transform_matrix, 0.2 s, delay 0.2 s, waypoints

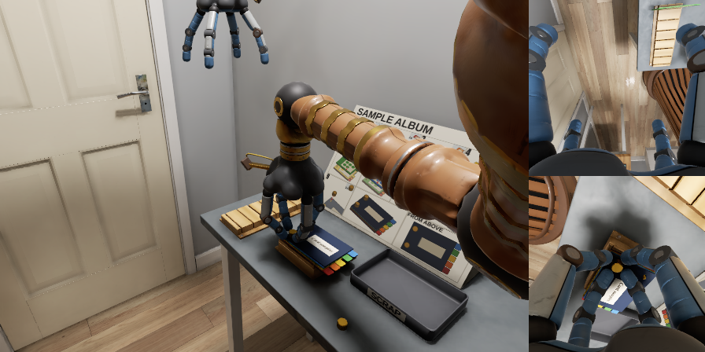R 529 219 63, 1 -1 -100, 96 -27 1, 24, tips 0 -23 179, 22 -1 178, 0 21 178, -21 0 178. L 589 582 392, -1 0 -100, 64 -77 0, 195, tips 0 110 179, 110 0 179, 0 -110 179, -110 0 179. Base. Camera 122 -224 496, 53 72 -45, 80 -60 0
right matrix: 0.268 0.963 0.009 0.529 0.963 -0.268 -0.006 0.219 -0.004 0.011 -1.000 0.063; gripper: 0.024; thumb: 0.000 -0.023 0.179; index: 0.022 -0.001 0.178; middle: 0.000 0.021 0.178; ring: -0.021 0.000 0.178
left matrix: 0.767 0.642 -0.005 0.589 0.642 -0.767 -0.001 0.582 -0.005 -0.002 -1.000 0.392; gripper: 0.195; thumb: 0.000 0.110 0.179; index: 0.110 0.000 0.179; middle: 0.000 -0.110 0.179; ring: -0.110 0.000 0.179
base: 0.000 0.000 0.000

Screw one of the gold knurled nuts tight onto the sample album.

right matrix: -0.529 0.848 0.000 0.529 0.848 0.529 -0.006 0.218 -0.005 -0.003 -1.000 0.063; gripper: 0.028; index: 0.023 -0.001 0.179; middle: 0.001 0.024 0.179; ring: -0.024 0.000 0.179
left matrix: 0.768 0.641 -0.005 0.589 0.641 -0.768 0.004 0.583 -0.002 -0.006 -1.000 0.392
